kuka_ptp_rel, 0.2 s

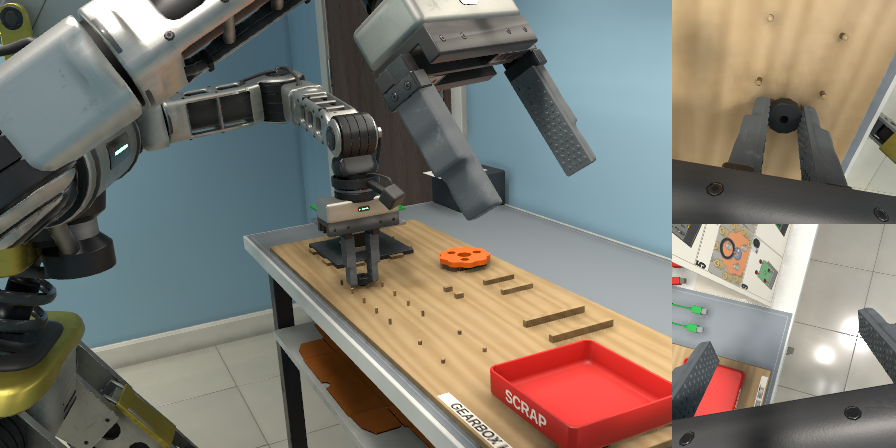R joints 126 70 -96 88 -110 102 -123, 470 -514 289, 37 -41 -83, -74 -67 0, 110. L joints 95 24 -100 100 94 -81 2, 420 54 28, 0 0 -100, -96 -28 0, 23. Torso joints 302. Base. Camera 328 -906 378, 6 96 -27, 99 -8 -8

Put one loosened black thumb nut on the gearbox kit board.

L: PTP_REL {A1 -0.14, A2 -0.03, A3 -0.07, A4 0.01, A5 -0.15, A6 0.11, A7 0.06}
L: GRIP(13.5)
